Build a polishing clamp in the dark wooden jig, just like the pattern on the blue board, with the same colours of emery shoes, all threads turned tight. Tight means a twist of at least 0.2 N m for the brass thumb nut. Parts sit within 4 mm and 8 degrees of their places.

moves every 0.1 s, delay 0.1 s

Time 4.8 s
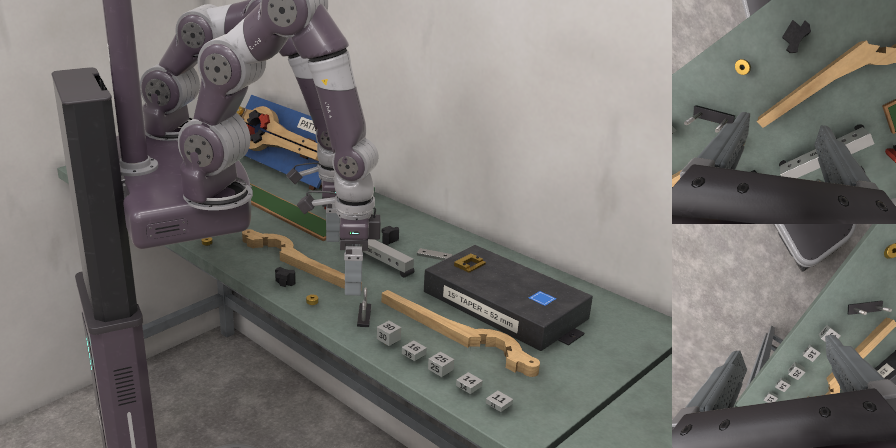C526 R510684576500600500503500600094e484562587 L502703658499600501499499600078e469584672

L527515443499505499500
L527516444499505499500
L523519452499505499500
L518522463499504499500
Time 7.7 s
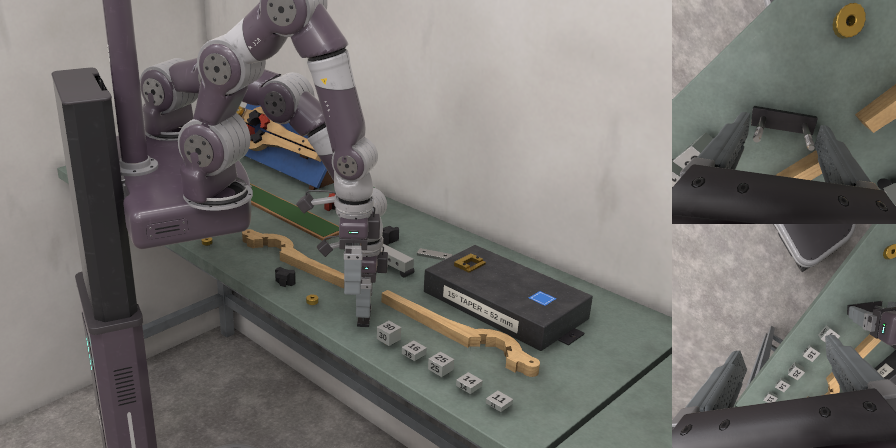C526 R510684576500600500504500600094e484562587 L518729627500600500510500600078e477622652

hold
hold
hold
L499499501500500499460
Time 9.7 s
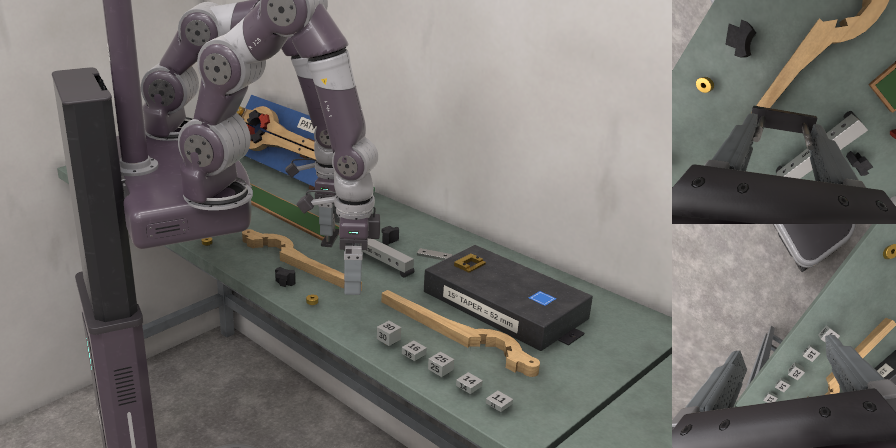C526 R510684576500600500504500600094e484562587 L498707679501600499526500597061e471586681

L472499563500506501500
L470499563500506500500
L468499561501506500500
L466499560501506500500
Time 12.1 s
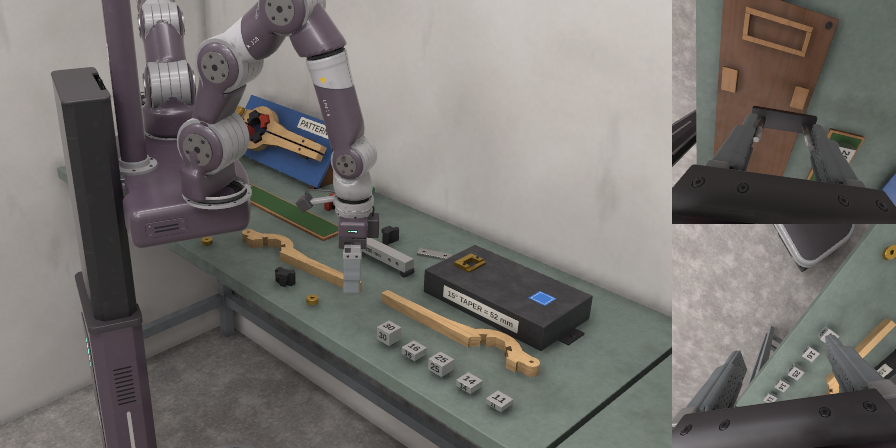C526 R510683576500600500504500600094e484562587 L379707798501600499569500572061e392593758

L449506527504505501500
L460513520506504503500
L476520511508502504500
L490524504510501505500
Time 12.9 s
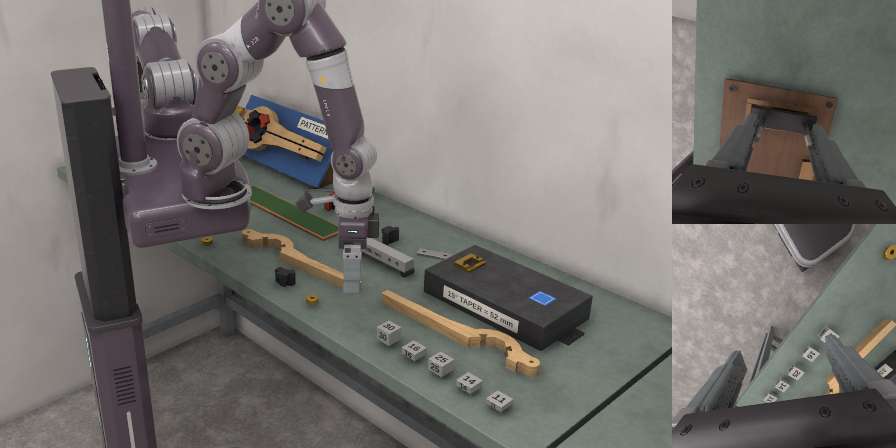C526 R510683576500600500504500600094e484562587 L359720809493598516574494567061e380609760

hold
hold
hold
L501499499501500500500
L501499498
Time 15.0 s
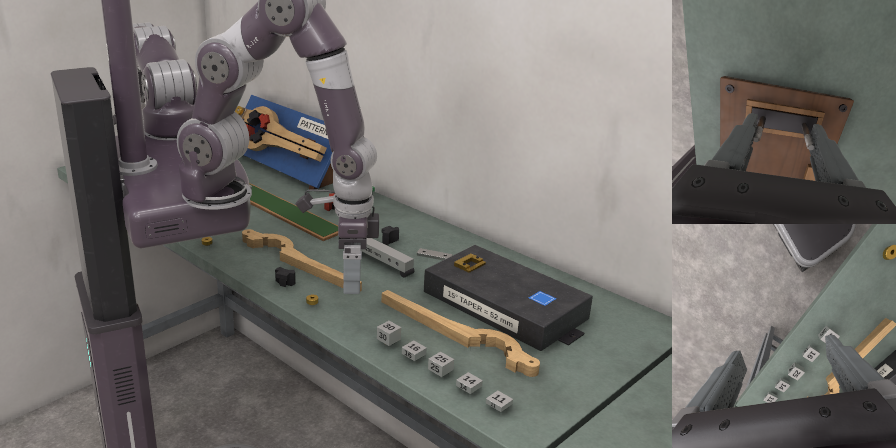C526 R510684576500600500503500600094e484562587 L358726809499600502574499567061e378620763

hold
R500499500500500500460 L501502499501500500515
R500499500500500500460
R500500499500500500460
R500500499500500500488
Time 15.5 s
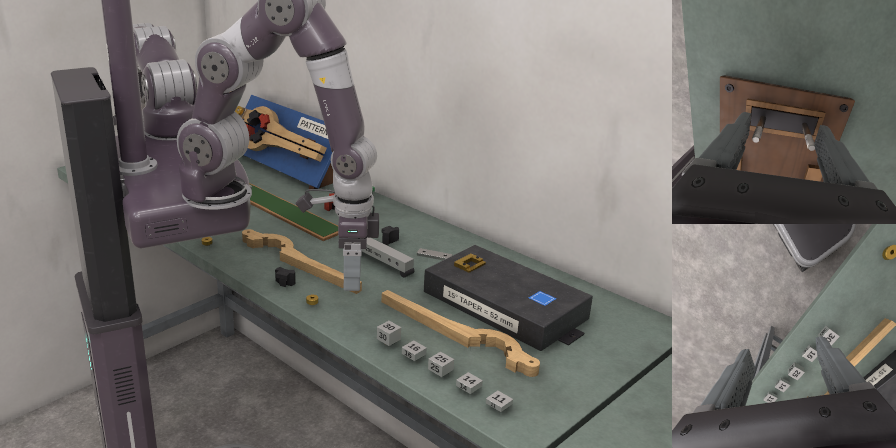C526 R510683576500600500503500600058e484562587 L358727809499600502574499567076e378620763

L500498500500500500500
hold
R507503501 L501492499
R518507506 L502480498499500500500
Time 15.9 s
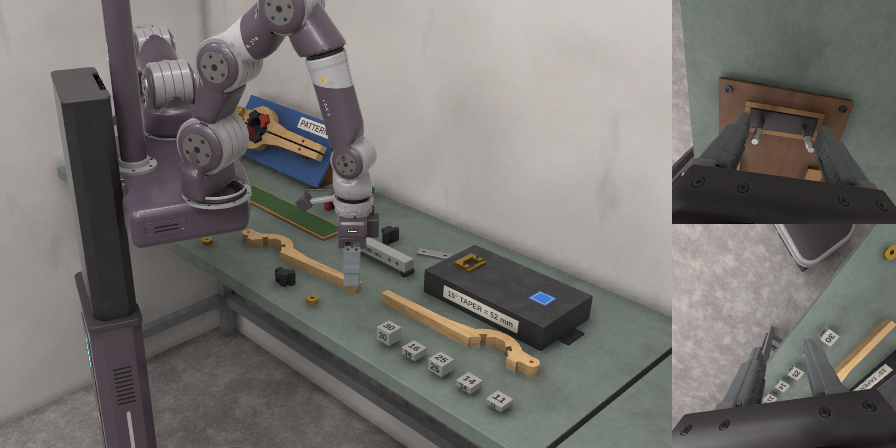C526 R510683576500600500503500600046e484562587 L358727809499600502574499567076e378621763

R532513511 L508470493
R545519516 L519465486499499499500
R555522519 L533468477
R560524522 L546475469499498500500
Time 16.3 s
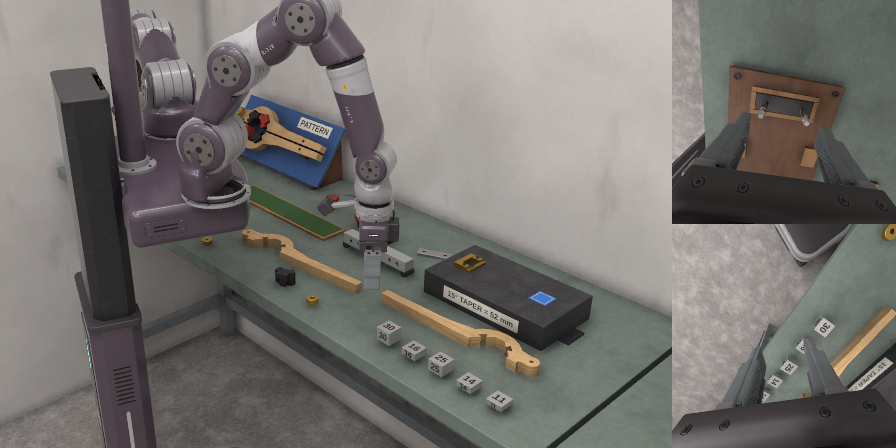C526 R522688581500600500504500600046e494568589 L361716806500600501574499568076e380609761

R561524523 L552481464499498500500
R561525523 L554484462499498499500
R561524523 L554484461499498499500
R560524523 L553484461499498499500
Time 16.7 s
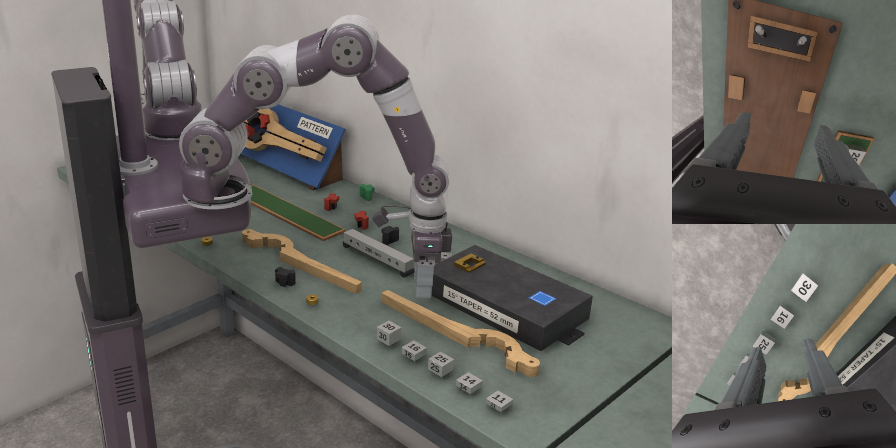C526 R547699591499600500504500600046e510583595 L382707793499600501572500569076e392591756

R558525522 L553484462499498500500
R554526520 L553485462499498500500
R542529515500499498500 L553485462499498499500
R524533508 L553484462499498499500
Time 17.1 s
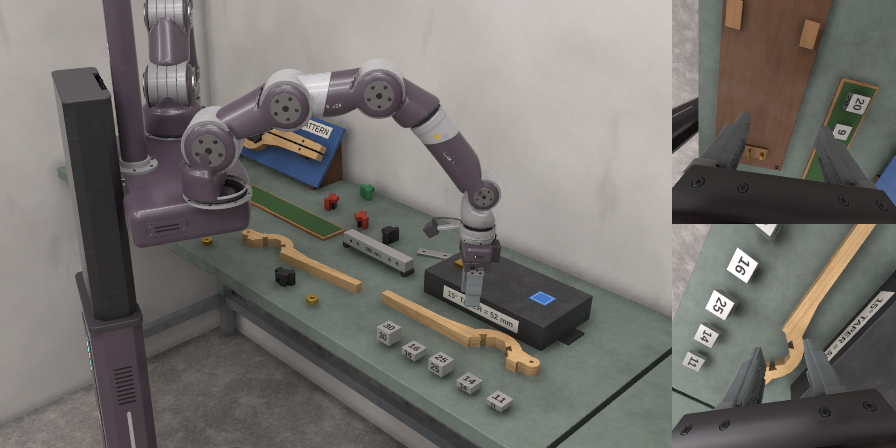C526 R571710601499600500503500600046e522605602 L405701777499600501570500572076e407580749

R510533504 L550485463499498499500
R503530501 L547486465
R500522500 L540488470499499499500
R499510499 L530491478499499499500
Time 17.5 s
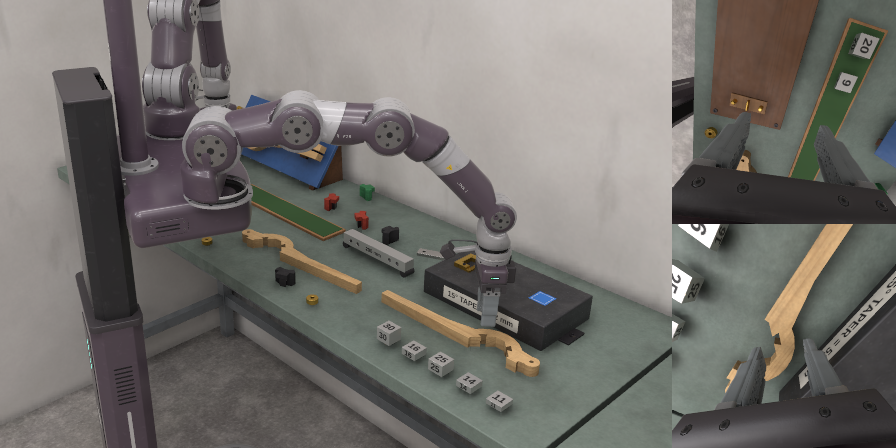C526 R578723603500600500503500600046e525621603 L427695762499600501568500573076e421572739

L518495487499499499500
R499498500 L507498494
hold
hold
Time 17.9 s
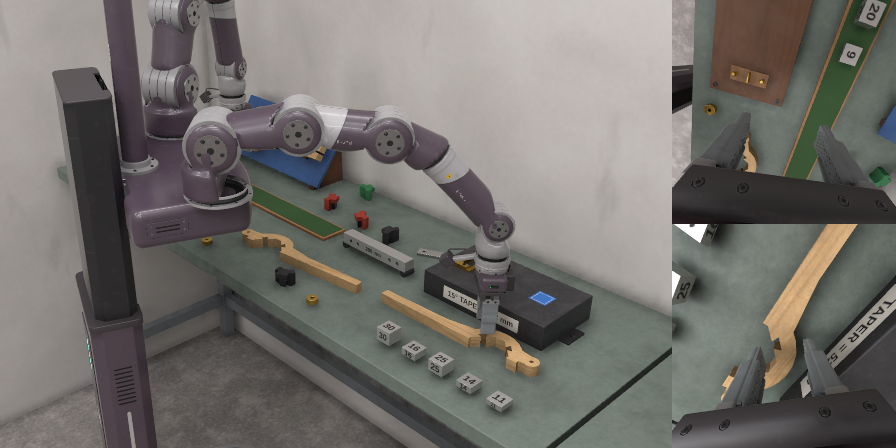C526 R578726603500600500503500600046e525623603 L436692756499600501567500574076e427570734

hold
hold
L500500499
R500499499 L500500499
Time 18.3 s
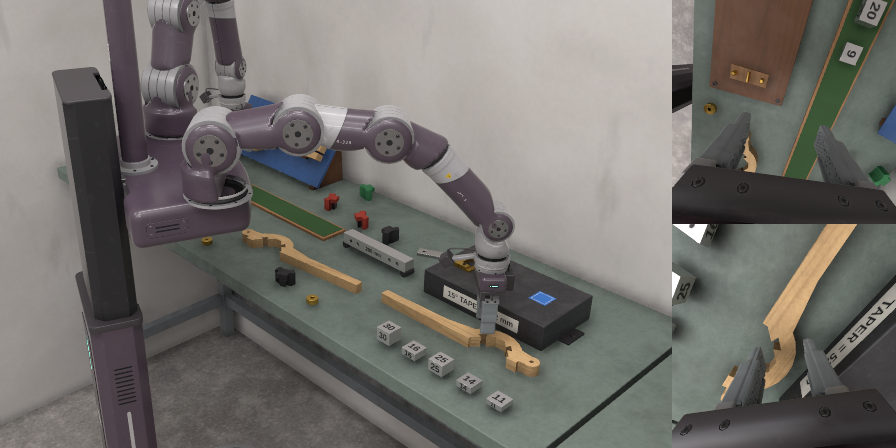C526 R578726603500600500503500600046e525623603 L436692756500600500567500574076e427570734

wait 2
R499499499
hold
R499501499
R499509500
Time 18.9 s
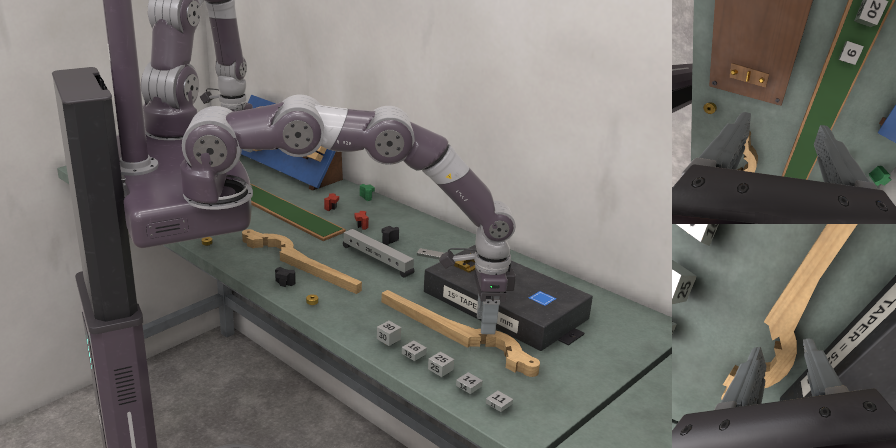C526 R578726603500600500503500600046e525624603 L436693755500600500567500574076e427570734

R499518500
R498522500
R499520500500501500500
R499512500
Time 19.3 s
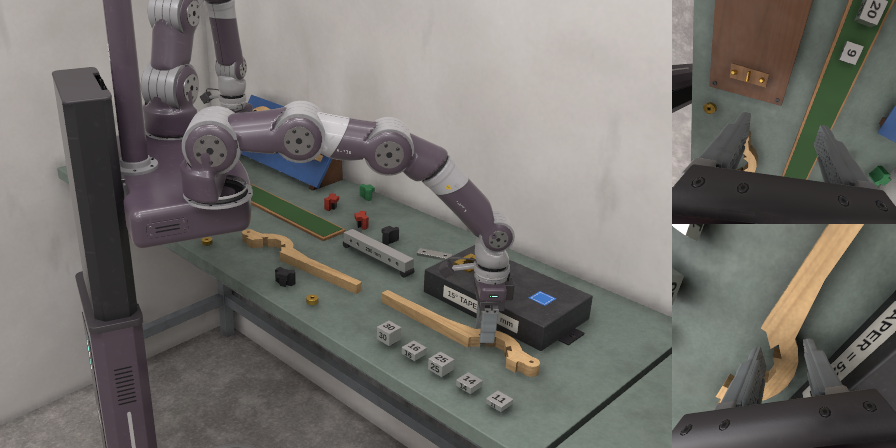C526 R578733603500600500503500600046e525630603 L436693755500600500567500574076e427570734

hold
hold
hold
hold
R499499500500500500460
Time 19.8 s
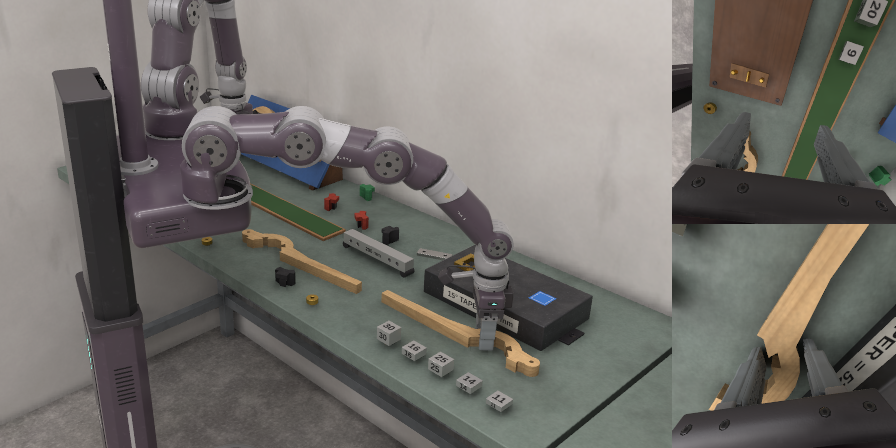C526 R578736603500600500503500600046e525634603 L436693755500600500567500574076e427570734

R499499500500500500460
R499499499500500500471
hold
R499492500
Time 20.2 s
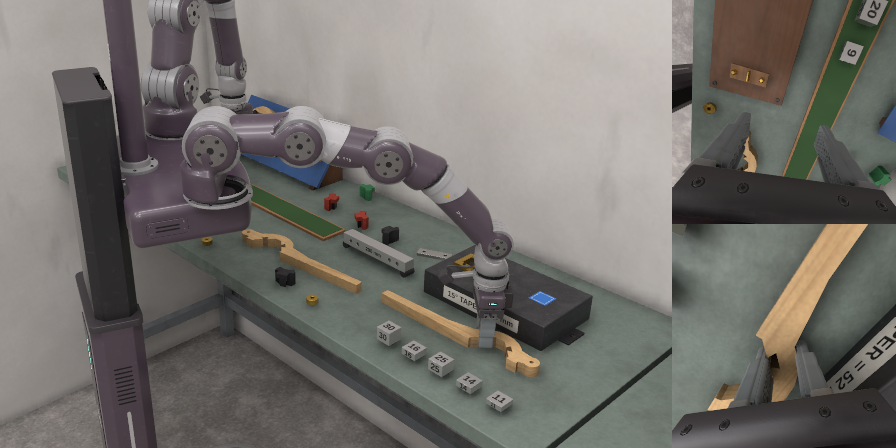C526 R578736603500600500503500600029e525634603 L436693755500600500567500574076e427570734

R499479500
R500465500
R498455500
R498454500
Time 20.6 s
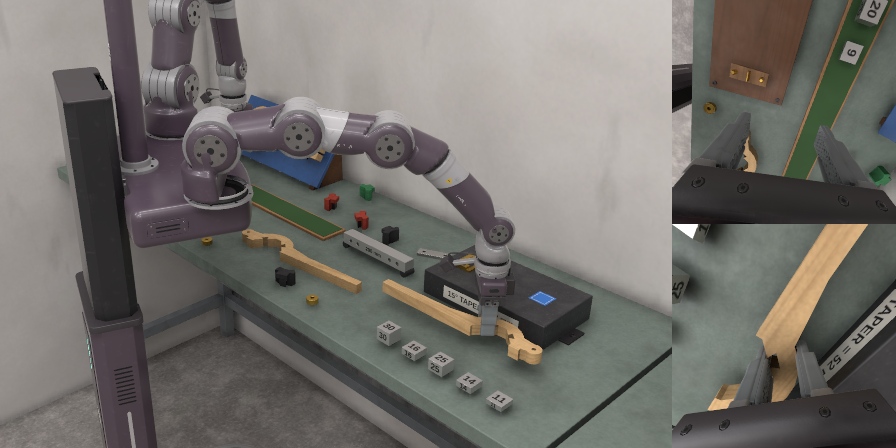C526 R579724603501600500503500600029e525621603 L436693755500600500567500574076e427570734

R498461500
R498475500
R499489499
hold
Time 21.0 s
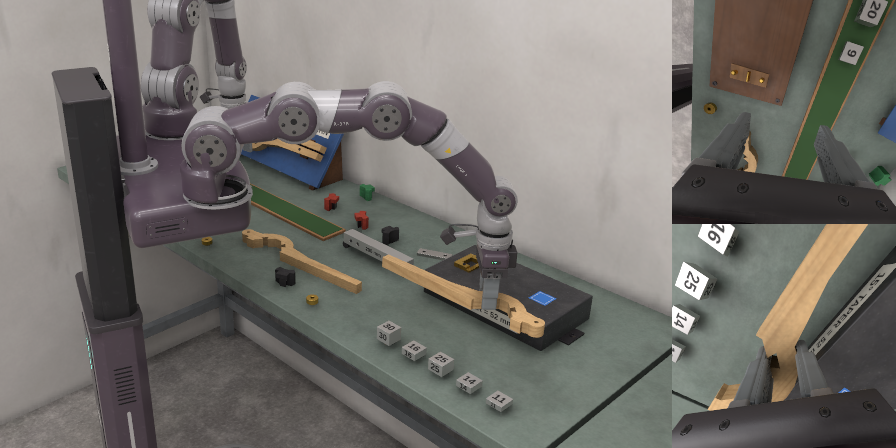C526 R578713603500600500503500600029e524612603 L436693755500600500567500574076e427570734

hold
R499498500
hold
hold
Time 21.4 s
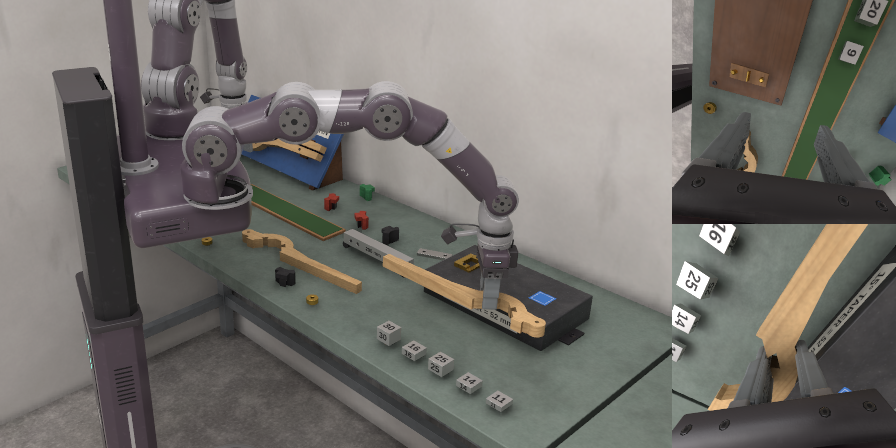C526 R578713603500600500503500600029e524612603 L436693755500600500567500574076e427570734

R498498501
hold
hold
hold
B499502501
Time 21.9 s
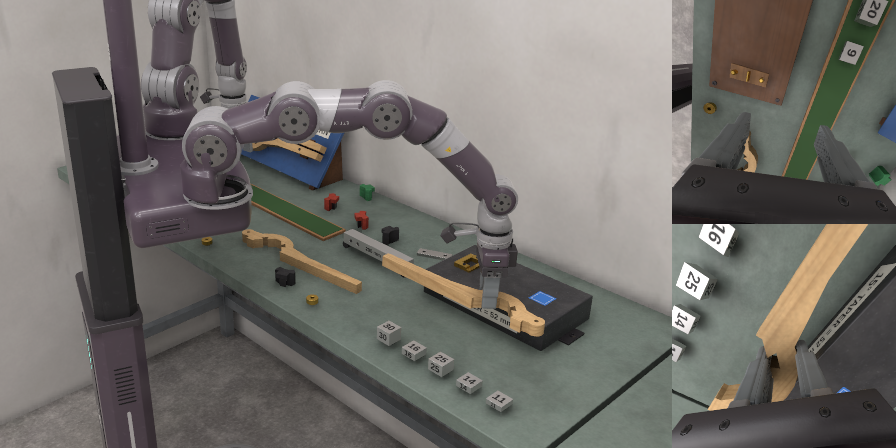C526 R578713603500600500503500600029e524612603 L436693755500600500567500574076e427570734

B497509505
B494518510
B490528514
B487537519
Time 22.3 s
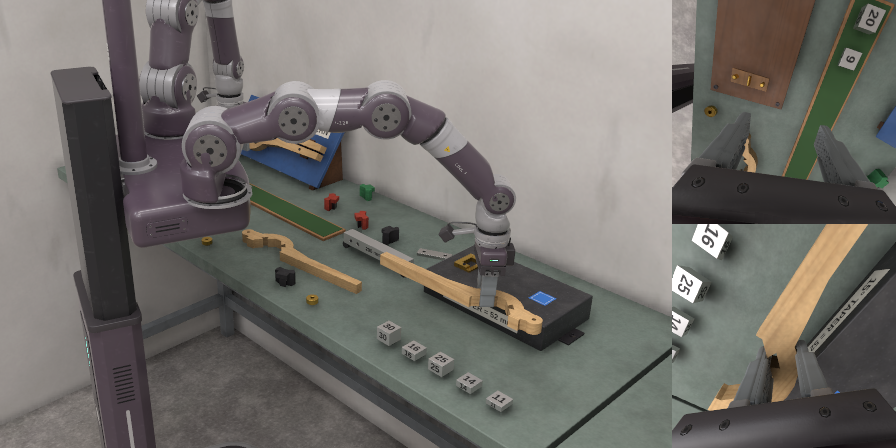C526 R577713607500600501502499600029e522612608 L433692758499600501566500575076e423570737

B484545524
R497497501 B481551528
B479556530
B478561532
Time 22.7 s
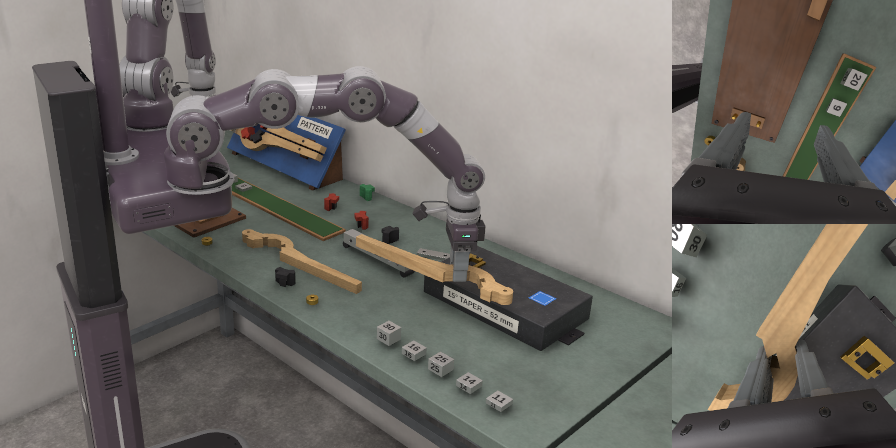C526 R565713634500600500495500600029e510611629 L411693774500600500561500579076e403570752

B477564534
B476565535
B475565535
B476564535
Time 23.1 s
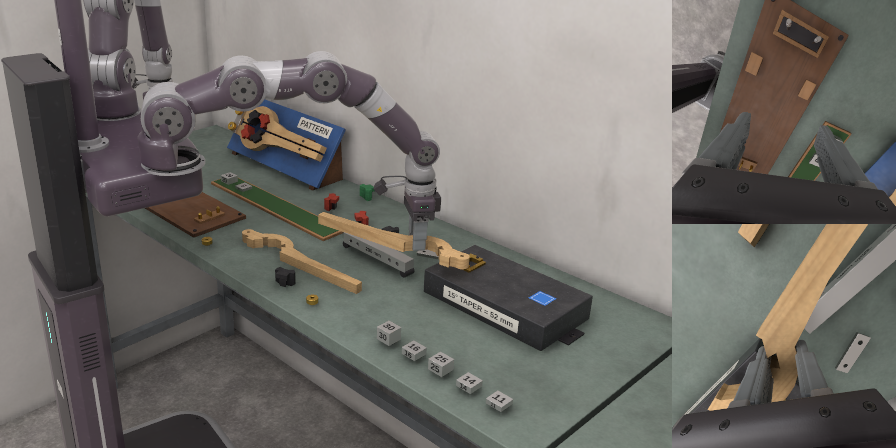C526 R545713669500600500485500599029e492612659 L378693793500600500553500585076e373570771

B477561533
B479556530
B481550527
B484544524
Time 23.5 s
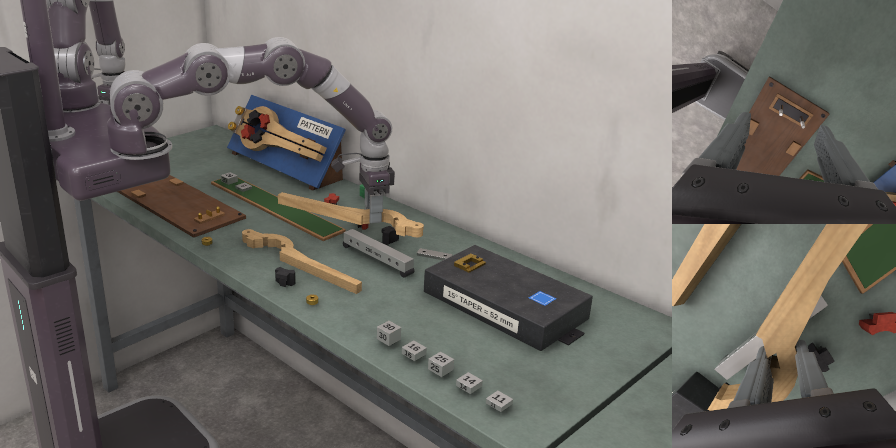C526 R522712702500600500476500597029e470612687 L343693810500600500544500590076e341570786

B487536519
B491528514
B494518510
B497508505
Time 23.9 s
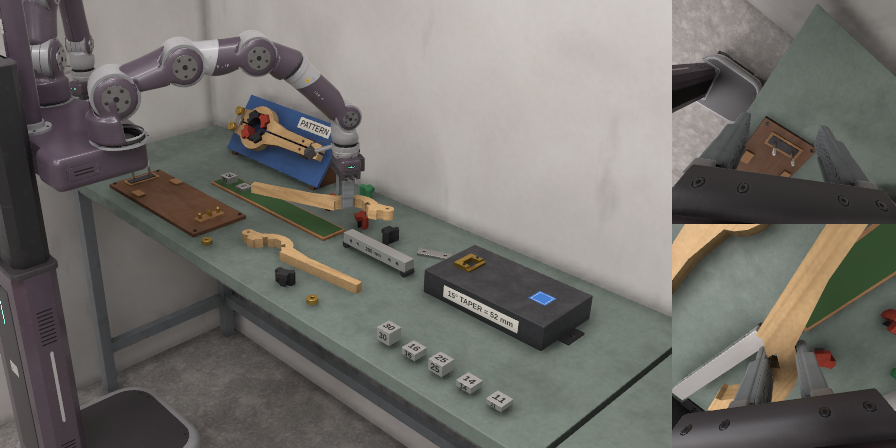C526 R506712722500600500470500595029e454612704 L321693818500600500538500592076e319570795

hold
hold
hold
hold
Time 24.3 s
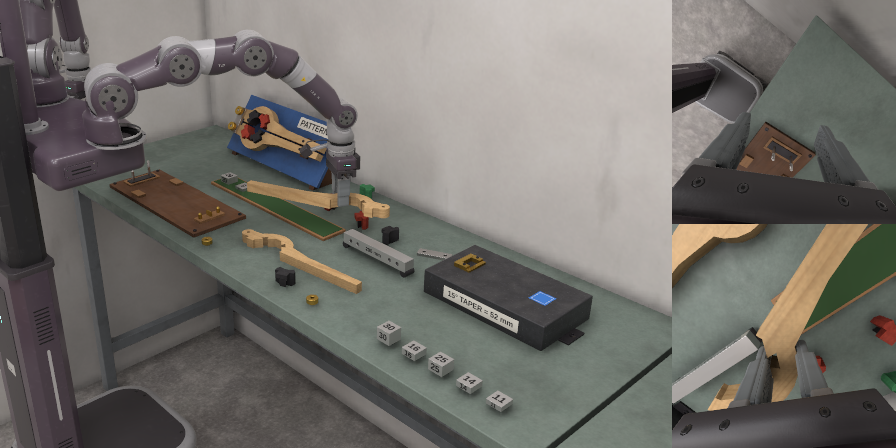C526 R505713723500600500469500595029e454612704 L320692818500600500538500593076e319570795

hold
hold
hold
hold
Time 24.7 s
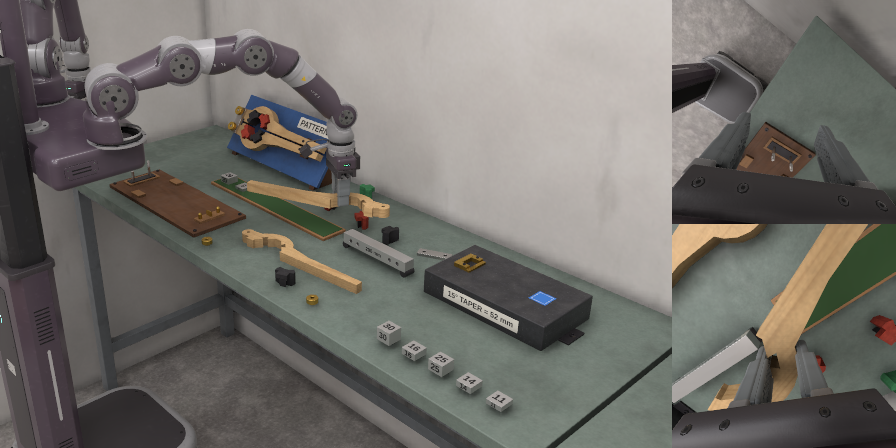C526 R505712723500600500469500595029e454612705 L319693818500600500538500593076e318570795

R489499503500494500500
R477498509500487500500
R464498514500479501500
R454498518500474501500
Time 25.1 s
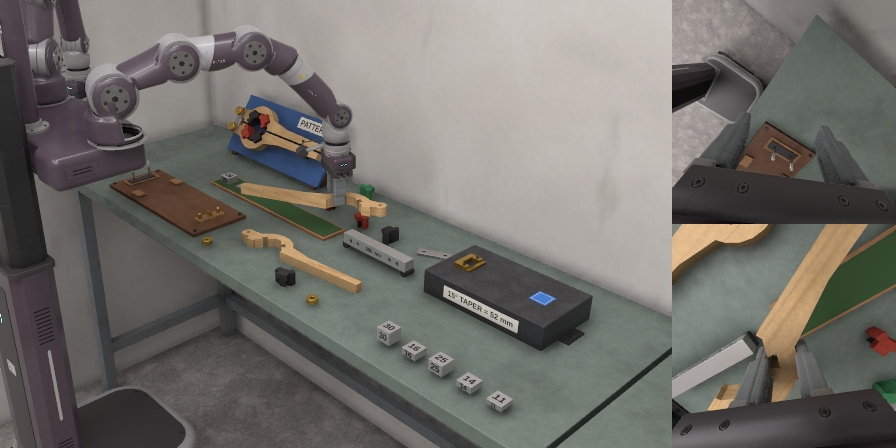C526 R501713725501600500461500592029e452608706 L320692818499600500538500593076e319570795

R448498520500470501500
R445498522500468501500
R444499522500467501500
R444499522500467502500
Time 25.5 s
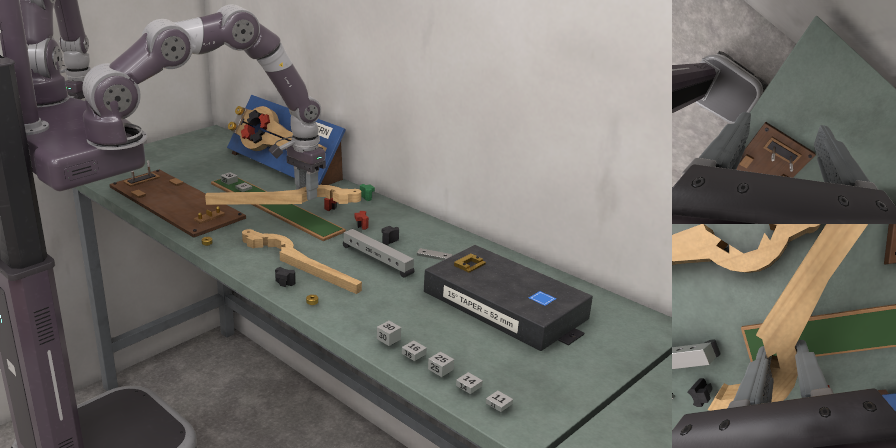C526 R480713733501600500426501567029e444599714 L320693818500600500538500593076e319570795

R444499522500468502500
R445499522501468501500
R445499522500467501500
R445499522500467501500
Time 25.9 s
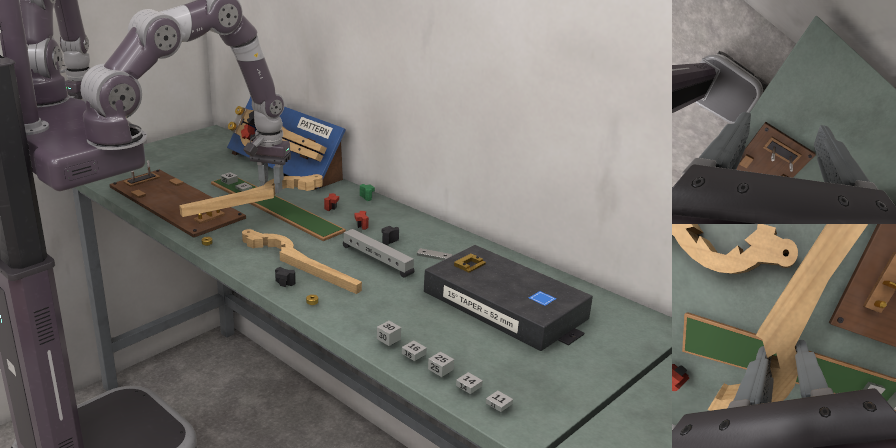C526 R457713743501600500403501525029e433593723 L320693818500600500538500593076e319570795

R445499522500467501500
R445499521500467501500
R445499521500467502500
R445499522500468501500
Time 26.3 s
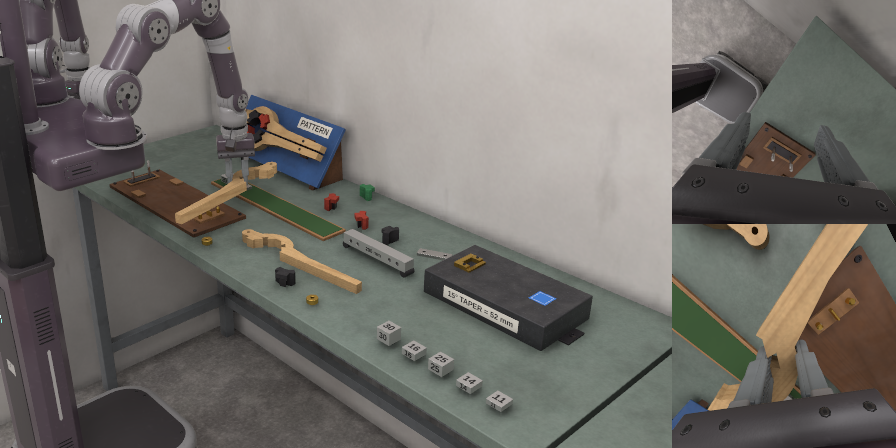C526 R434713753501600500403501476029e419590733 L319693818500600500538500593076e319570795

R445499522500468501500
R445499522500467501500
R445499522500467501500
R445499522500467501500
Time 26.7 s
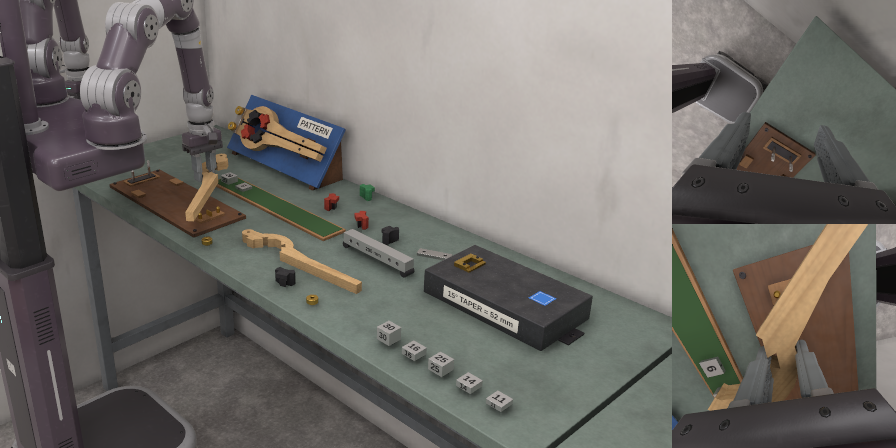C526 R410713763501600500425500434029e402589741 L319693818500600500538500593076e319570795

R445499522500467501500
R446500522500468501500
R449500521501470501500
R454502518501473501500
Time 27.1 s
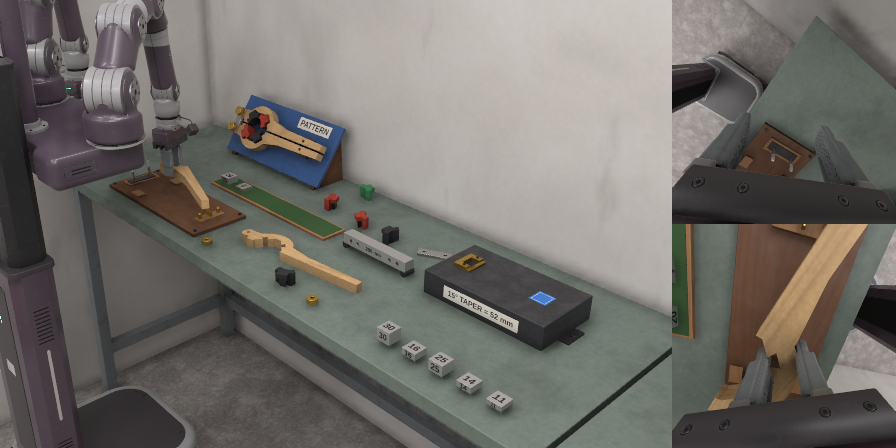C526 R387713772501600500465500406029e385591746 L319693818500600500538500593076e319570795

R467508513500481501500
R481513508500489501500
R492509504501495501500
hold
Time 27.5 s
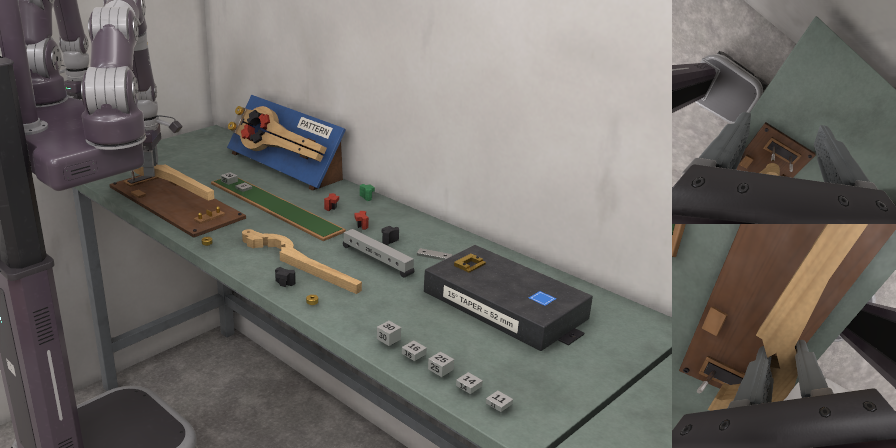C526 R373716778500600500494500400029e375596748 L319693818500600500538500593076e319570795

hold
hold
hold
R500499499500500499500
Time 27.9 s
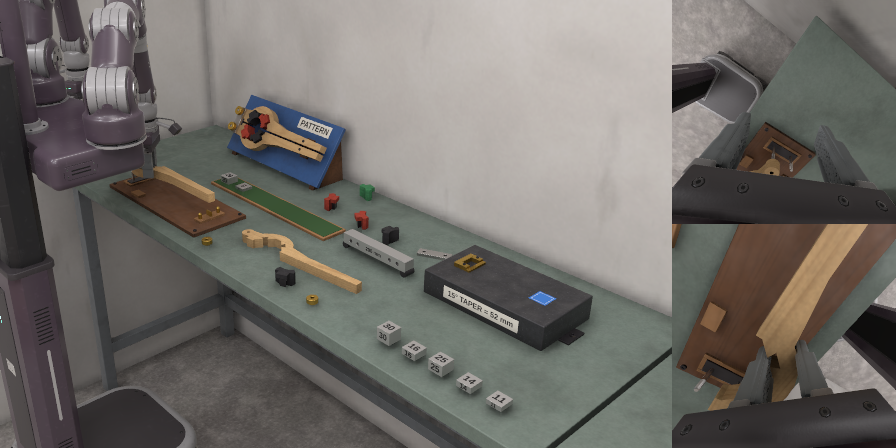C526 R372717779499600500495500400029e375596749 L319693818500600500538500593076e319570795

R499501499
R498505499500500499500
R498507499
R499508499
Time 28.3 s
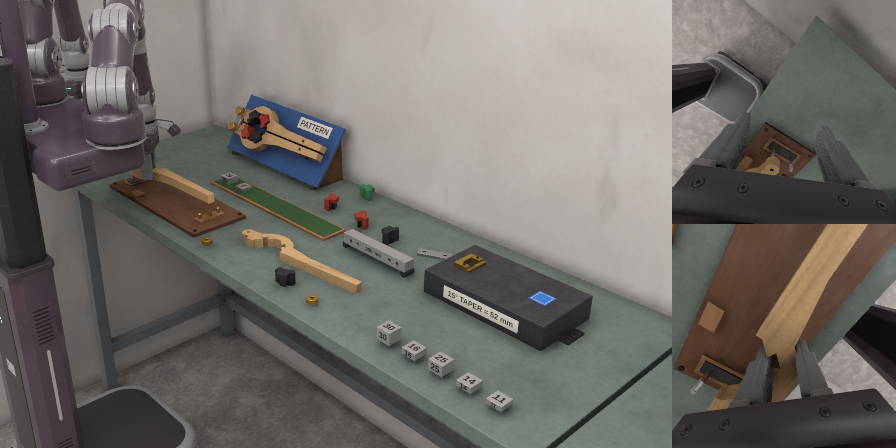C526 R372719779500600500495500400029e374598749 L319693818500600500538500593076e319570795

R500506498
hold
hold
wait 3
R501499499
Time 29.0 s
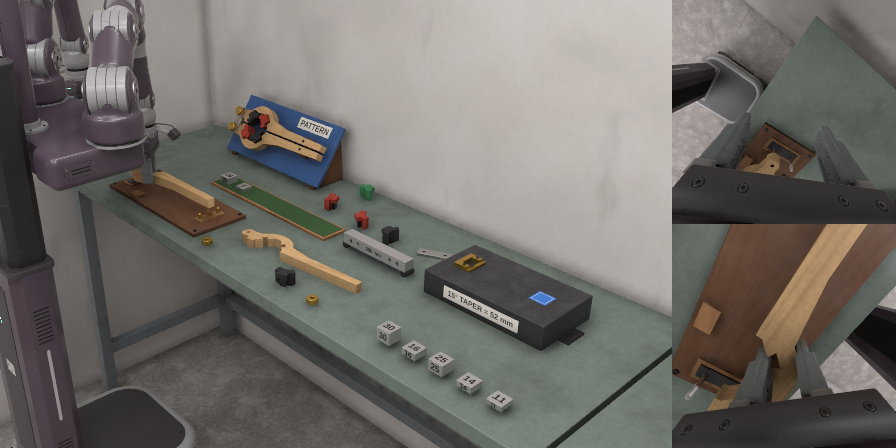C526 R372721779500600500495500400029e374600750 L319693818500600500538500593076e319570795

R501499498
hold
hold
hold
R500507499
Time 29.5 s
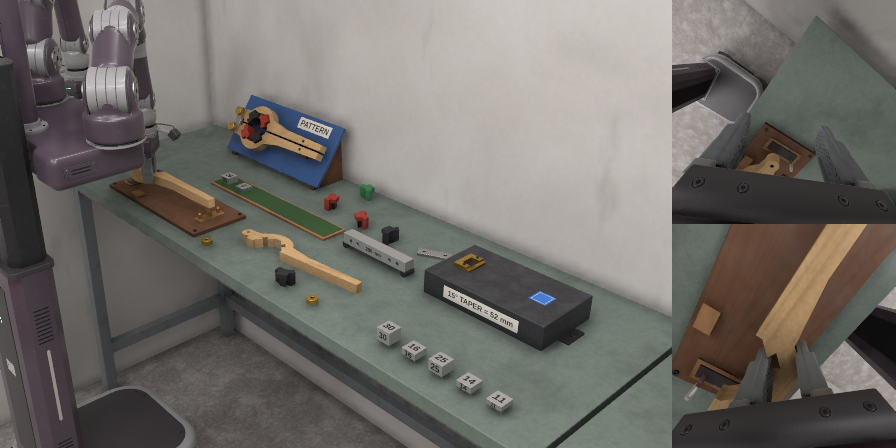C526 R372721778500600500495500400029e374600750 L319693818500600500538500593076e319570795

R500515499
R500517499
R500514498
R500512498
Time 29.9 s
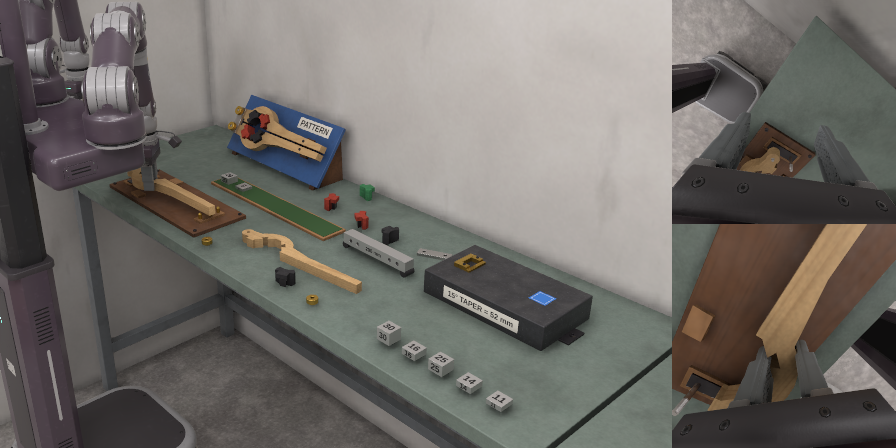C526 R372728779501600500495500400029e374606752 L319693818500600500538500593076e319570795

R500512498
R501508498
hold
hold
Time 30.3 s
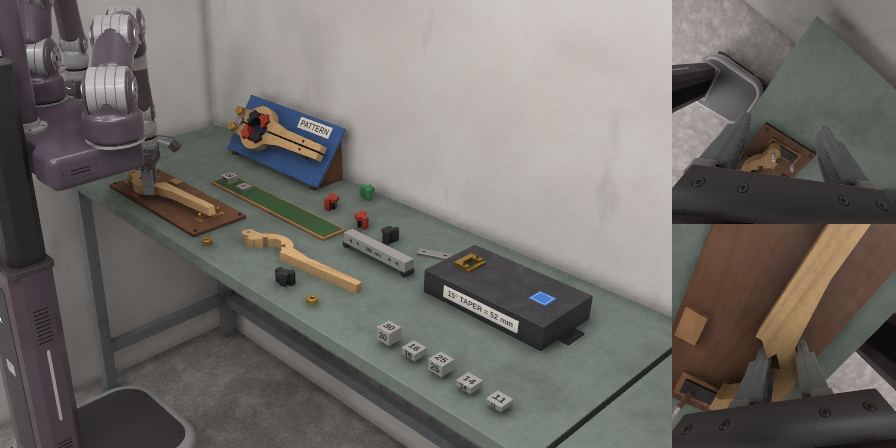C526 R372730779501600501495501400029e374608752 L319693818500600500538500593076e319570795

hold
R501499498
R501492498
R501485498
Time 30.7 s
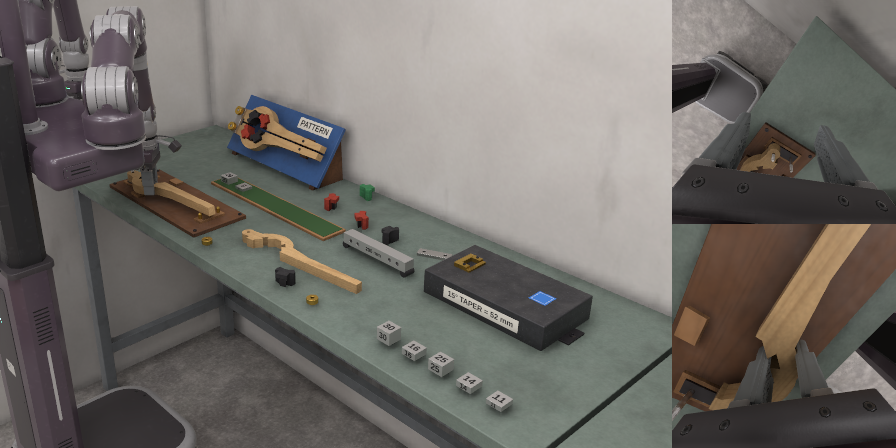C526 R372730778501600500496500400029e374608752 L319693818500600500538500593076e319570795

R501480498
R500480498
R500481498
R500482499
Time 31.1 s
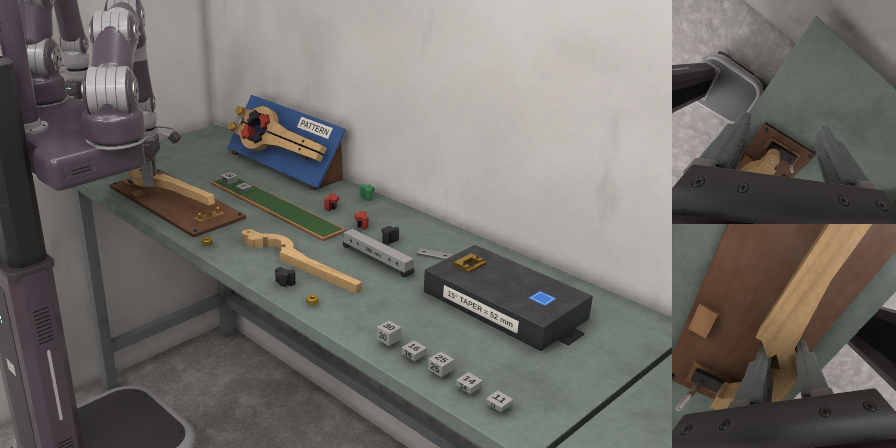C526 R372723778501600500495500400029e374602751 L319693818500600500538500593076e319570795

R500484499
R500490499
R500495499
hold
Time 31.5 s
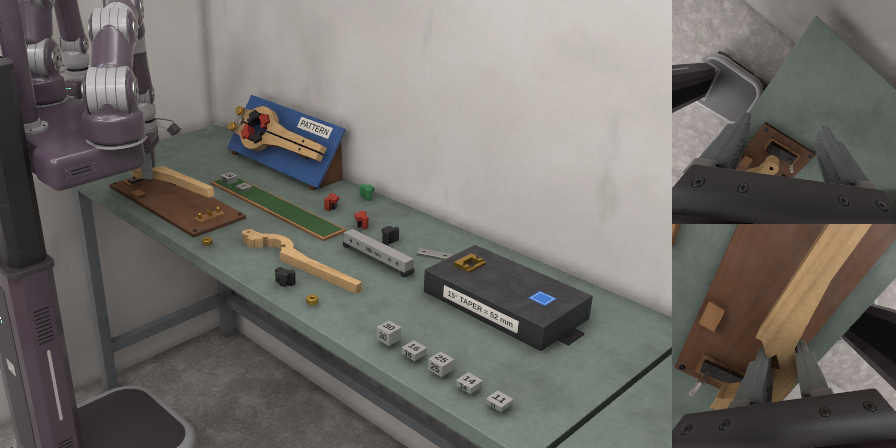C526 R372718778500600500495500400029e374597749 L319693818500600500538500593076e319570795

hold
R500500499500500502500
R499502499501501504500
R499502499501501505500
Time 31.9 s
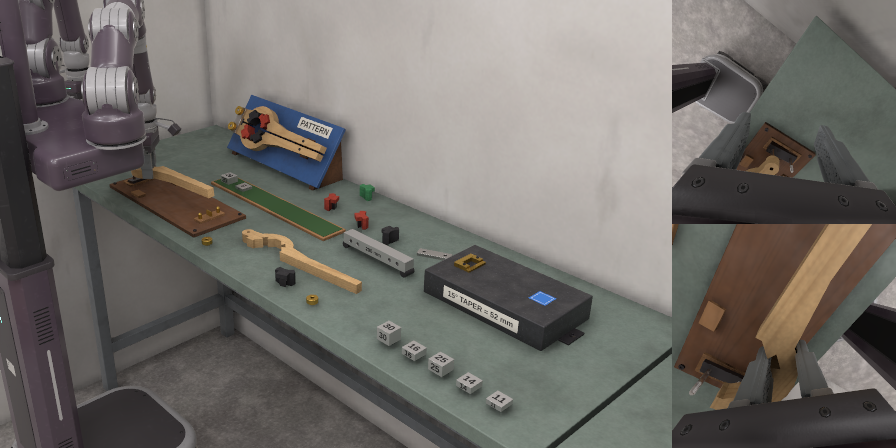C526 R372718779498600500495500400029e375597749 L319693818500600500538500593076e319570795

R499502499501500504500
R499505499500500502500
R500508498
R500505498
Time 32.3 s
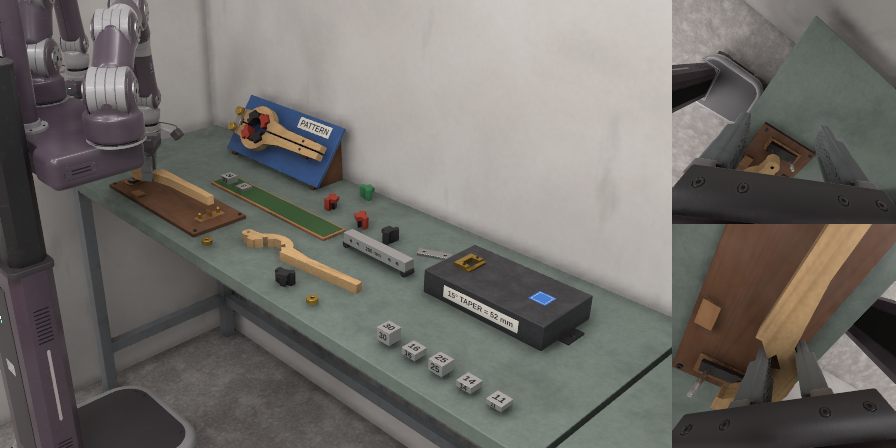C526 R371720779494600501495501400029e377599749 L319693818500600500538500593076e319570795

hold
hold
R500507499
R500515499
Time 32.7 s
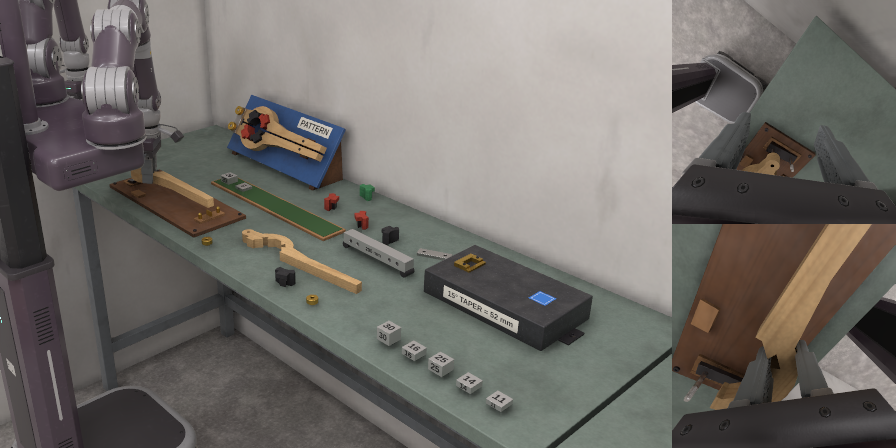C526 R371721779494600501495501400029e377600750 L319693818500600500538500593076e319570795

R500518498
R500516499
R500514499
R500516499
